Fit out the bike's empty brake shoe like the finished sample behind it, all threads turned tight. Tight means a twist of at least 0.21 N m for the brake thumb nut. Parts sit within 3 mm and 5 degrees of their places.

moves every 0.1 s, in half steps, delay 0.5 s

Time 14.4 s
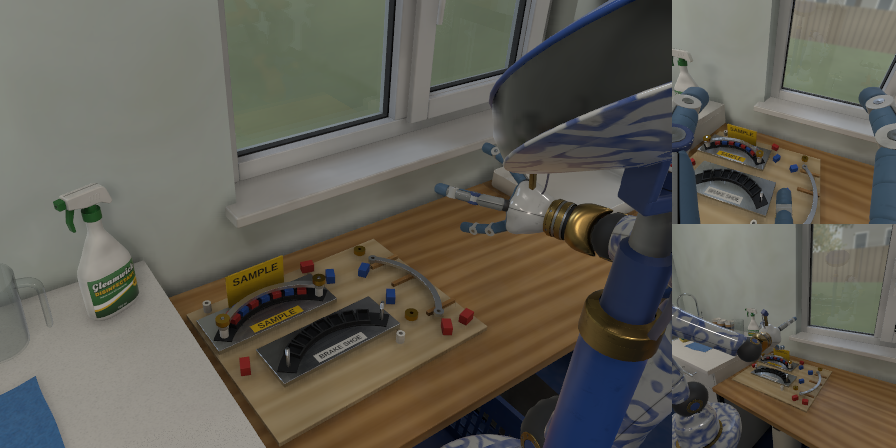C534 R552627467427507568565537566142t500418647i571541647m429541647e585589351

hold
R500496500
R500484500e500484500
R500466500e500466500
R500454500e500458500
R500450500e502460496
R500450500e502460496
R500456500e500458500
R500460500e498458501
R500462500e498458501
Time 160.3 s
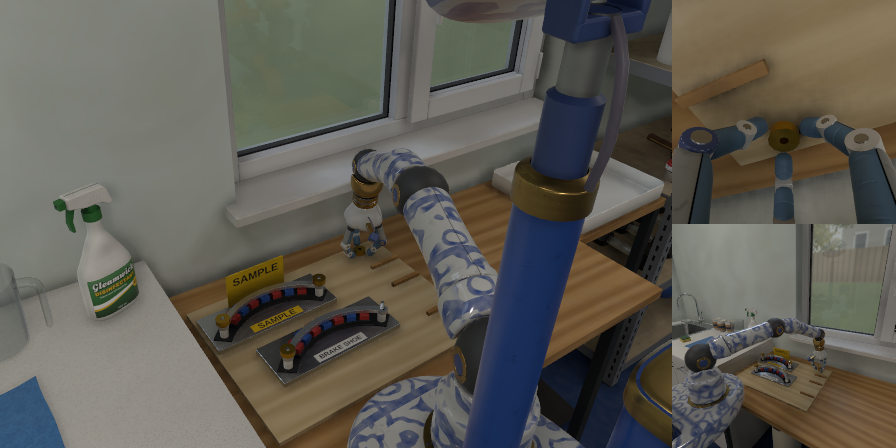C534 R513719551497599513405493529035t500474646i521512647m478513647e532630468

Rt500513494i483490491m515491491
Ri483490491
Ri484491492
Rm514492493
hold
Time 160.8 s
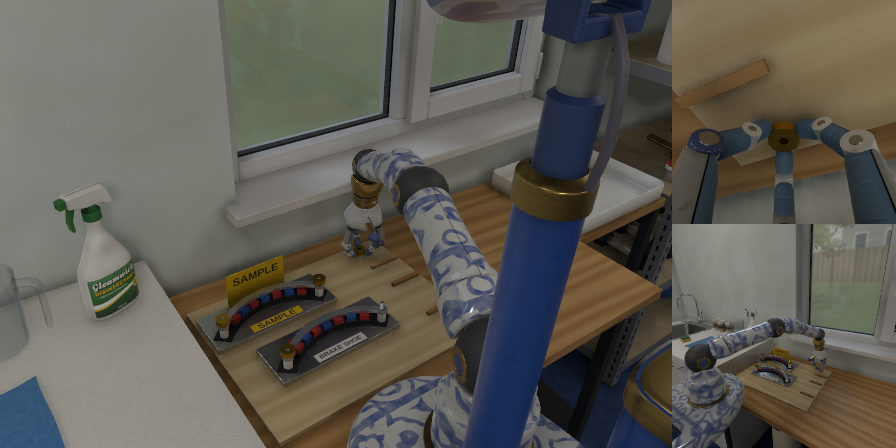C534 R513719551497599513405493529027t500478647i519511647m482511647e532630468

hold
R500480500
R500462494500496500500
R505454466497470497500
R510458435496440495500t500513494i484490491m515492492
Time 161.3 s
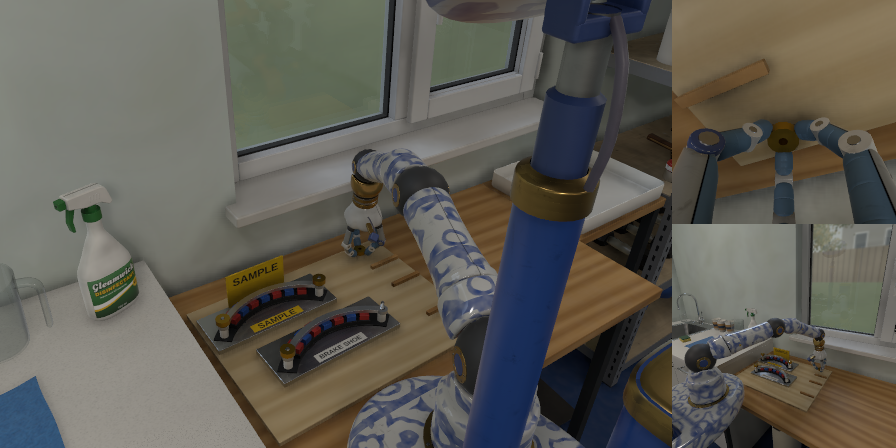C534 R513719551497599513405493529024t500479646i517510646m483510646e532630468

R513464414495418494500t500515494i482488490m517491491
R514474403495406494500t500516492i480487488m519490489
R513478399496402495500t500517491i479487487m520489488
R514478398495402497500
R517476398494402500500t500517492
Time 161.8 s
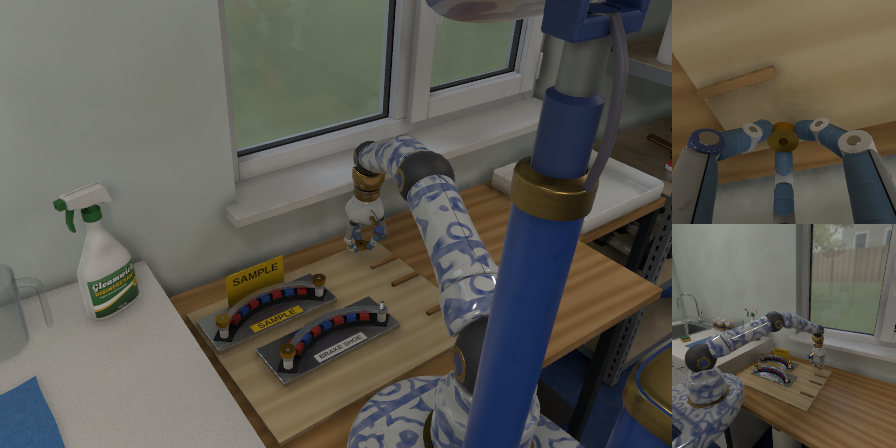C534 R514712547496599512401495515024t500479646i517510646m483510646e533622466

R517478398496402501500
R516478399495402504500
R515480402495402504500
R516480406497408505500
R514484416495418507500
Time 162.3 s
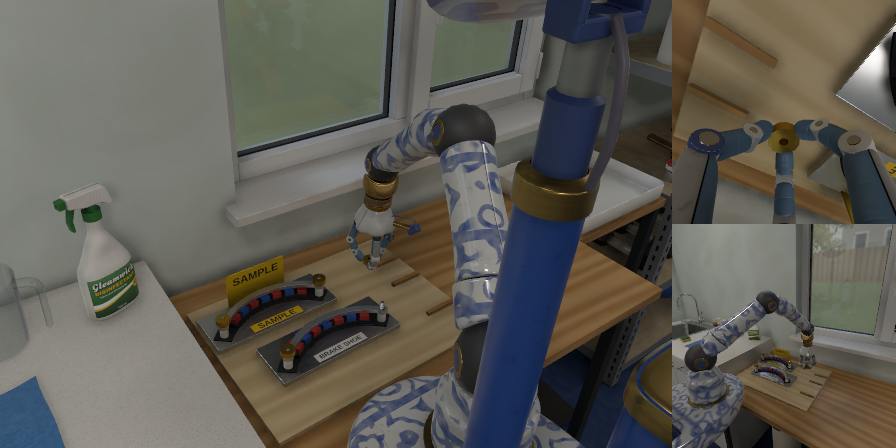C534 R518705520494600504425498434023t500480646i517510646m484510646e544598456

R510494438497440505500
R505506464498464504500e527500495
R502506485497482503500e520506501
R502502496e510506502
hold
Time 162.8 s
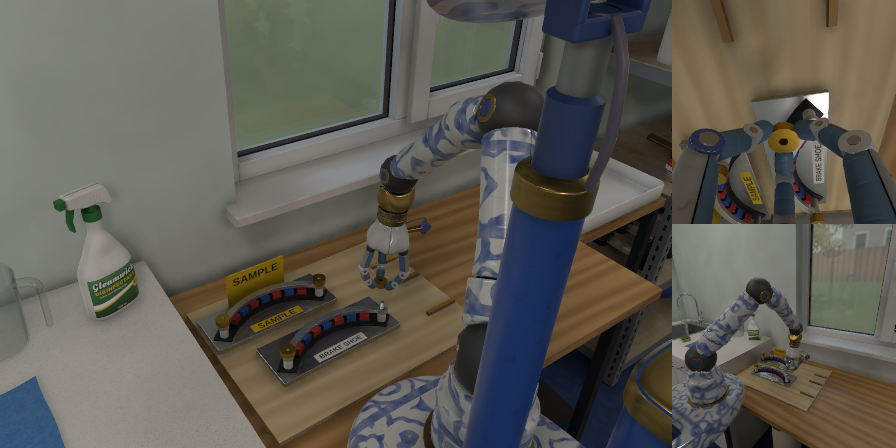C534 R522700494491599495502495400023t500480646i517510646m484510646e557585445

hold
R496506501502500496500
R493512501502500490500
R494512500
R497510500
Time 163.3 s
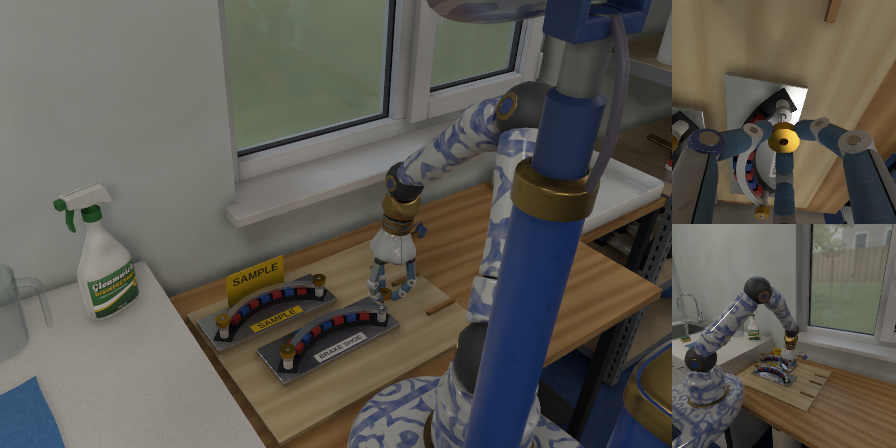C534 R523700487491599491527493404023t500480646i517510646m484510646e563583443

R501508502502500499500
R501508502
hold
hold
hold
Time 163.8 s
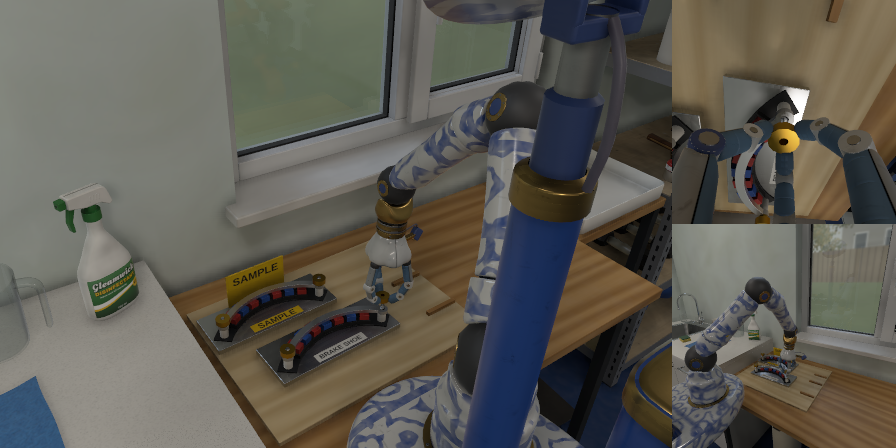C534 R522703487495599491526493404023t500480646i517510646m484510646e560584444

R500504500
R500508500
R500510500
R500510500500506500500
R500506500500530500500
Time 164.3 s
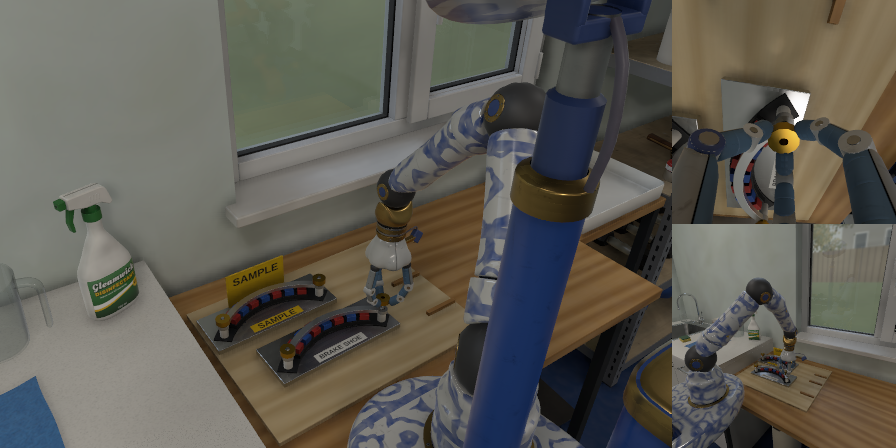C534 R522704487495600492526493404023t500480646i517510646m484510646e560585445

R499502498500558500500
R500500497502588499500
R500500497500608500500m519487488
R497500497500616500500
R497500497500618500500
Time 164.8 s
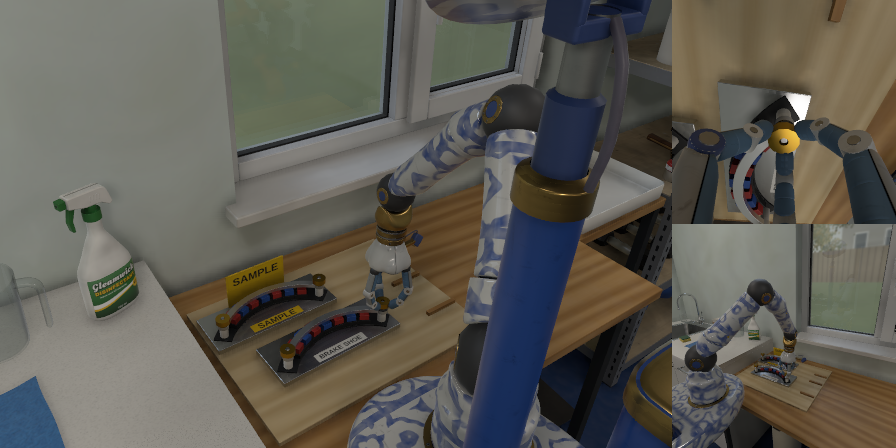C534 R522707487495600492522493403023t500480646i517510646m484510646e559586446

R496500495500620500500
R496500495500618500500
R495500497499618498500
R493500498499618498500
R493500498500618500500
